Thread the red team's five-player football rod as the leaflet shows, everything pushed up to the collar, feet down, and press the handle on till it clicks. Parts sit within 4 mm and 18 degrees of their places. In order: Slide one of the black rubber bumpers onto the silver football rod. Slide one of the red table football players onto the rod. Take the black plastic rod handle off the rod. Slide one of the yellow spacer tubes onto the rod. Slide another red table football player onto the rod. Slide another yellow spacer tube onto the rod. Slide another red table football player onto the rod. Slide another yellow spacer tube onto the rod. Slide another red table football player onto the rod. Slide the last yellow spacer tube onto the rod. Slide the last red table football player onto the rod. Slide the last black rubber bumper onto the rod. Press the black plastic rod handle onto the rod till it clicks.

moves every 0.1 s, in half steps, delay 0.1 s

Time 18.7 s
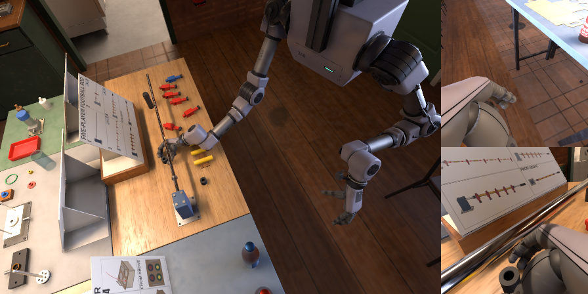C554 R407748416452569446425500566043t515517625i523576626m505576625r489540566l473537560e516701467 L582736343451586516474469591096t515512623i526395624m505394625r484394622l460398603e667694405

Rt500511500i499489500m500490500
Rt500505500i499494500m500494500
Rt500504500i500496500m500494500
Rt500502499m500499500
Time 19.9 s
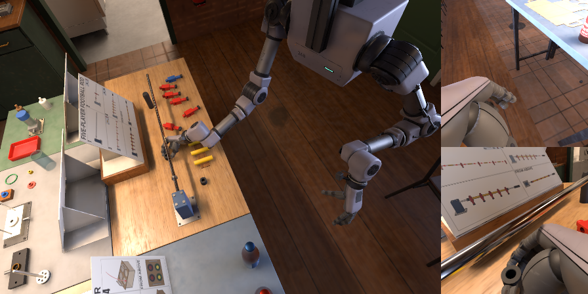C554 R413745422452570446425500566023t514528624i522565625m505567625r489540561l473538555e524706473 L582736343451586516474469591096t515512623i526395624m505394625r484394622l460398603e667694405

R548468581508496499500t502509498r500501497l500501498
R531468590514492497500t501510498i499493498r500501497l500501498
R505470593522490496500t501511497m500497499l500501498
R484474595531486495500i499492498m500496499r500501498
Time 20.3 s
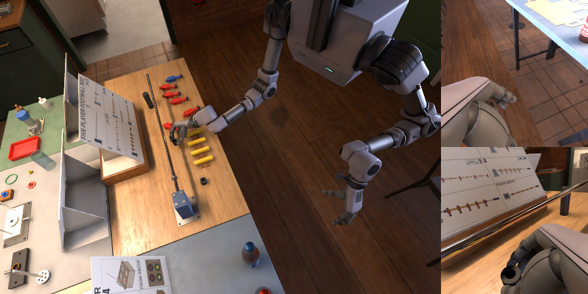C554 R421740438455574450423496563023t515527624i522565626m505566625r488541557l473539552e532710484 L582736343451586516474469591096t515512623i526395624m505394625r484394622l460398603e667694405

R475476594535484495500l500501499
R473478590533484495500t501510498i499493498r500502499l500501499
R475478590533484495500t501509498i500494498m500497499
R475478590533486495500t501508498
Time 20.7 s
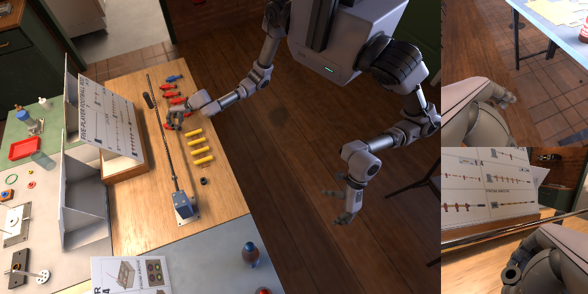C554 R416735459464586464415486551023t514527624i522565625m505566625r488543556l472540551e527709500 L582736343451586516474469591096t515512623i526395624m505394625r484394622l460398603e667694405

R471478592535486493500i500495499m500498500
R471478590535484493500
R469478589533484495500
R469478589533484495500m500497499
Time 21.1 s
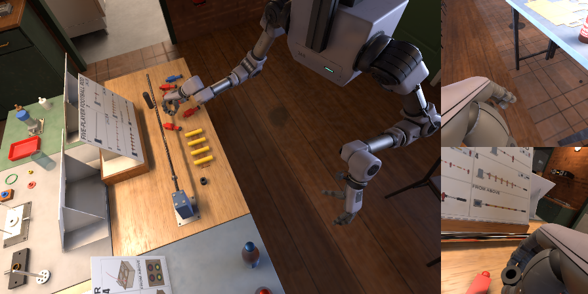C554 R410730482471595486409477534024t514528624i522565626m505567625r488543556l472540551e517702522 L582736343451586516474469591096t515512623i526395624m505394625r484394622l460398603e668694405

R467480587533486495500i499493498
R465480585533486495500t502509498m500496498
R463480585533484493500t502511498i499492498
R463480585533484493500t502510498i499493498
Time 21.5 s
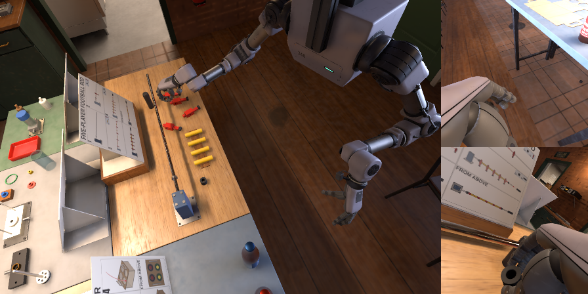C554 R403726501476597506405476517023t515527624i522565626m505566625r488543556l472540551e509692535 L582736343451586516474469591096t515512623i526395624m505394625r484394622l460398603e667694405

R459480584533486495500t501511497
R458480582533486495500t501512497
R456480582533484495500
R452480582533484495500
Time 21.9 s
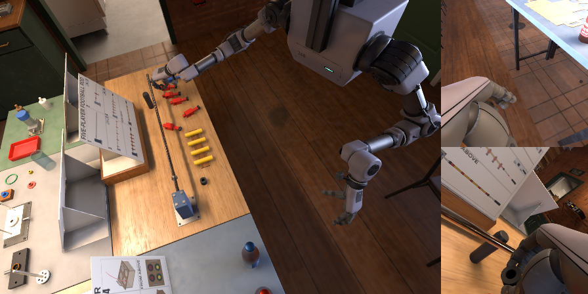C554 R394722521479594527403478500023t514528624i522565625m505566625r488543556l472540551e502682543 L582736343451586516474469591096t515512623i526395624m505394625r484394622l460398603e667694405

R450482579533484495500
R448482579533484495500
R448482579532484497500
R448482579534484497500
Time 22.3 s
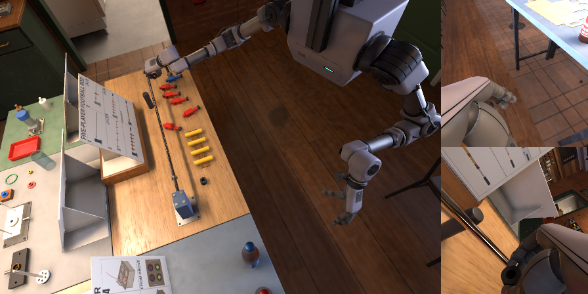C554 R382717539478586547403484483023t514528624i522565625m505566625r488543556l472540551e496677542 L582736343451586516474469591096t515512623i526395624m505394625r484394622l460398603e667694405

R448484577533486495500
R448490573531486495500
R452514554526488497500
R461538532522490498500
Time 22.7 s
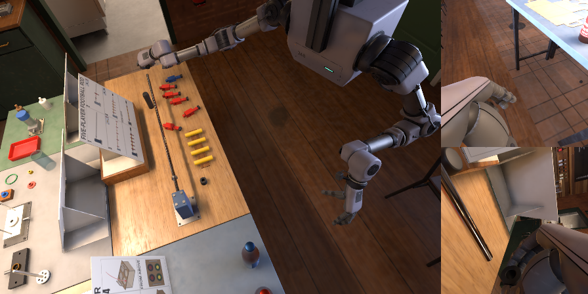C554 R372715556475574562405493470023t514528624i522565625m505566625r488543556l472540551e487675532 L582736343451586516474469591096t515512623i526395624m505394625r484394622l460398603e667694405

R474550503
R487544489504498500500
R495526487
R499510494t502509498m500497499
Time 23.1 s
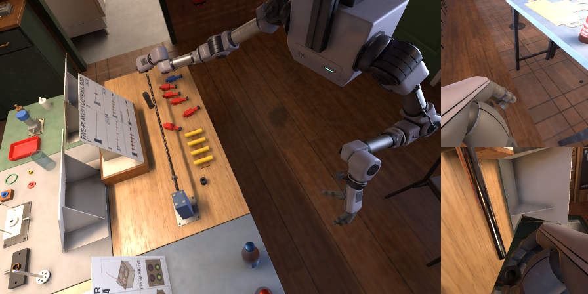C554 R368724556474571565405495468023t514528624i522565625m505566625r488543556l472540551e481675522 L582736343451586515474469591096t515512623i526395624m505394625r484394622l460398603e667694405

R500502498t502508499i500494499m500498500
hold
Rt501508498
R500500498l500500501
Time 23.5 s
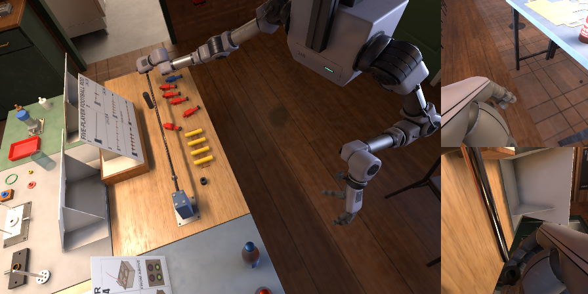C554 R368724556474571565406495468024t515527625i522565626m505567625r488543556l472540551e481675521 L582736343451586516474469591096t515512623i526395624m505394625r484394622l460398603e667694405

R506500484502498502500
R511502471504496502500
R513504469
R509502473
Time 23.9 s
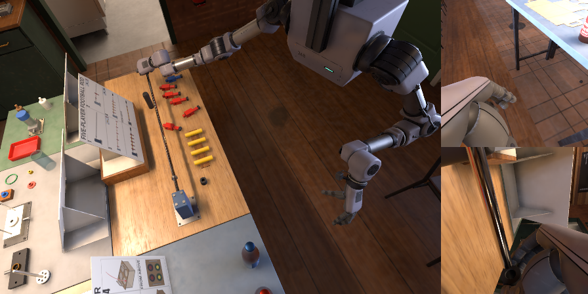C554 R370724551472570566406495466024t515527624i522565626m505567625r488543556l472540551e485679523 L582736343451586516474469591096t515512623i526395624m505394625r484394622l460398603e667694405

R506498479
R508500479
R511502469
R514500457
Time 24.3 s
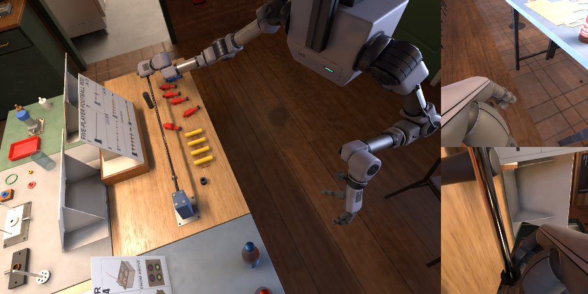C554 R371724546472570566406495466024t515527624i522565626m505567625r488543556l472540551e486680523 L582736343451586516474469591096t515512623i526395624m505394625r484394622l460398603e667694405

R515500453
R514500459
R508500477
R503500492
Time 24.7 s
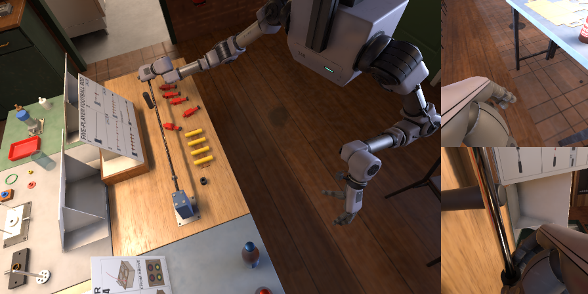C554 R374724537472570566406495466024t515527624i522565626m505567625r488543556l472540551e490684523 L582736343451586516474469591096t515512623i526395624m505394625r484394622l460398603e667694405

hold
hold
Rt501506499i500495499m500498499
Rt500502500i500498500m500499500
Rt500499500i500501500m500501500
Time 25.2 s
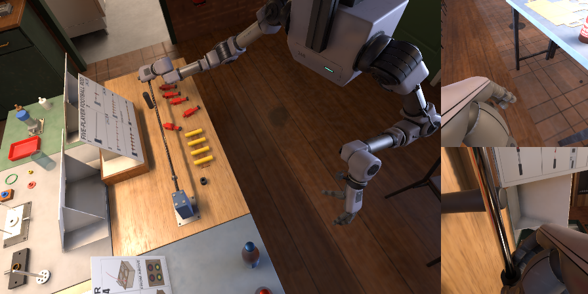C554 R374724537472570566406495466024t515527624i522565626m505567625r488543556l472540551e490684523 L582736343451586516474469591096t515512623i526395624m505394625r484394622l460398603e667694405

hold
Ri500501500m500501500
Rt500499500i500501500m500501500
Rt500497500i500503500m500503500
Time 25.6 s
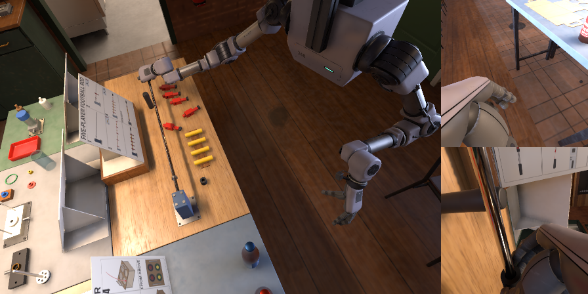C554 R374724537472570566406495466027t515525624i522567626m505568625r488543556l472540551e490684523 L582736343451586516474469591096t515512623i526395624m505394625r484394622l460398603e667694405

Rt500493500i501508499m500507500r500499503l500499502
Rt500492500i501510499m500508500r500497506l500498505
Rt500495500i501507500r500497506l501498506
Ri500503500m500502500r500498506
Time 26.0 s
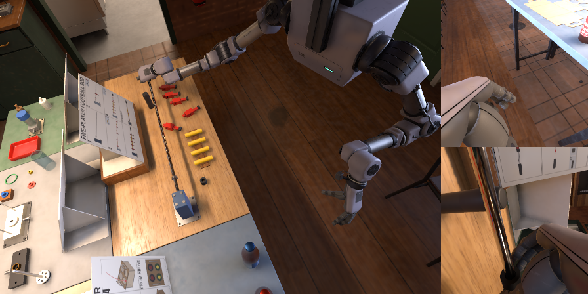C554 R374724537472570566406495466042t514518624i523576625m505575626r488541560l473538555e490684523 L582736343451586516474469591096t515512623i526395624m505394625r484394622l460398603e667694405

Rr500500505l500500503
R500496500l500500502
R500478504r500500502
R501456506
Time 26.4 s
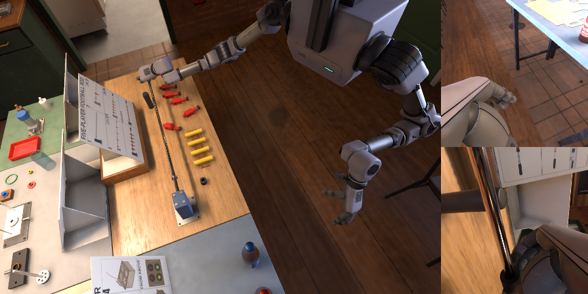C554 R374724537472570566406495466045t514517624i523577626m505576626r489540565l473538559e490684523 L582736343451586516474469591096t515512623i526395624m505394625r484394622l460398603e667694405

R506442501496506504500
R513442489489514509500
R519464474484520515500
R524488464482526516500
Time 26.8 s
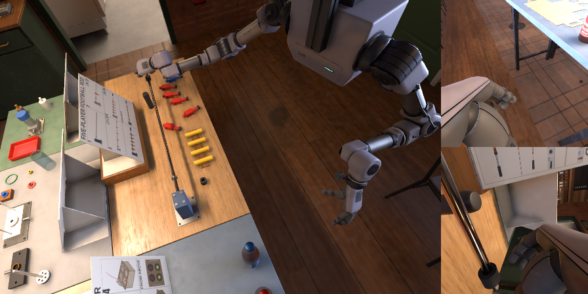C554 R376712536473572564405488473045t514517624i523577626m505576626r489540566l473538559e492682529 L582736343451586516474469591096t515512623i526395624m505394625r484394622l460398603e667694405

R526502458480528518500
R524504458480528518500
R524504460480528518500
R524502460480528518500
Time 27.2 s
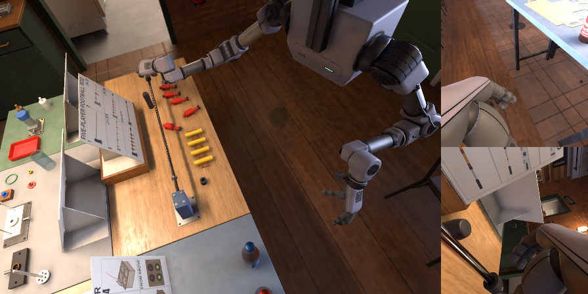C554 R381712527475577558404473495045t514517624i523577626m505576626r489540566l473538559e494687524 L582736343451586516474469591096t515512623i526395624m505394625r484394622l460398603e667694405

R524504458480528518500
R524504458480528518500
R524506460480528518500
R524506460480526518500
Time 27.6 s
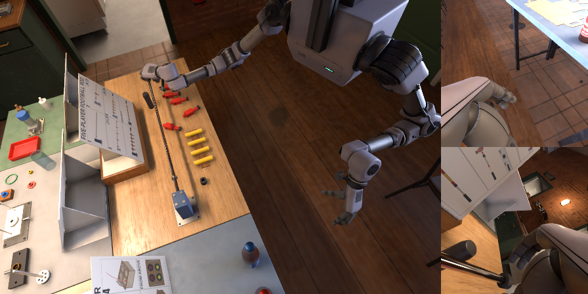C554 R386713519476582552409462517045t514517624i523577626m505576626r489540566l473538559e496691519 L582736343451586515474469591096t515512623i526395624m505394625r484394622l460398603e667694405

R524506460480528518500
R524508460480528516500
R524510458480528518500
R524510460482526518500
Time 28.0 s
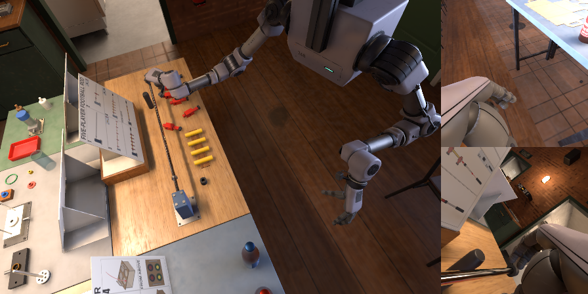C554 R392715509474586543423454545045t514517624i523577626m505576626r489540566l473538559e499696508 L582736343451586515474469591096t515512623i526395624m505394625r484394622l460398603e667694405

R526510460480528518500
R526512460480528516500
R526514460480528516500
R524514460480526518500
